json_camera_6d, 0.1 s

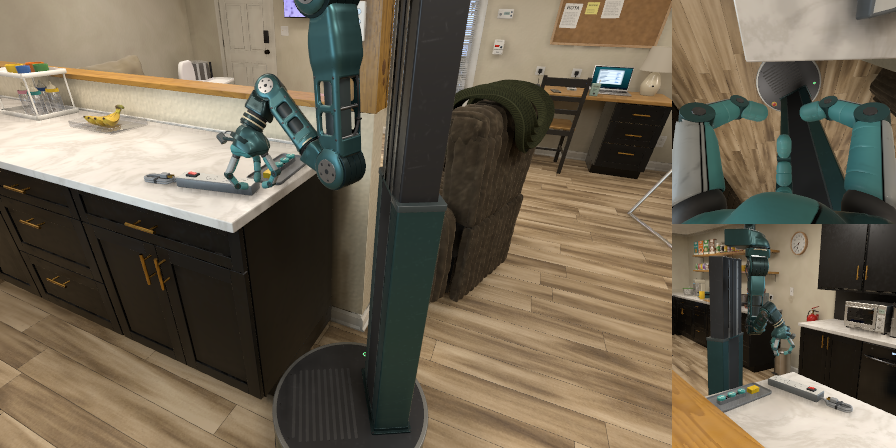R -209 -98 980, 3 87 49, 83 -29 48, 41, tips 0 -29 136, 25 14 136, -25 14 136. Base. Camera 491, 1 -87 -49
{"arm": {"position": [-0.209, -0.098, 0.980], "rotation": [-0.556, -0.392, 0.733, 0.831, -0.289, 0.475], "gripper": 0.041, "thumb": [0.000, -0.029, 0.136], "index": [0.025, 0.014, 0.136], "middle": [-0.025, 0.014, 0.136]}, "base": [0.000, 0.000, 0.000]}

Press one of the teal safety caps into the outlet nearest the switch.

{"arm": {"position": [-0.207, -0.119, 1.014], "rotation": [-0.403, -0.449, 0.798, 0.915, -0.211, 0.343], "gripper": 0.041, "thumb": [0.000, -0.028, 0.137], "index": [0.025, 0.015, 0.136], "middle": [-0.025, 0.015, 0.136]}, "base": [0.000, 0.000, 0.000]}
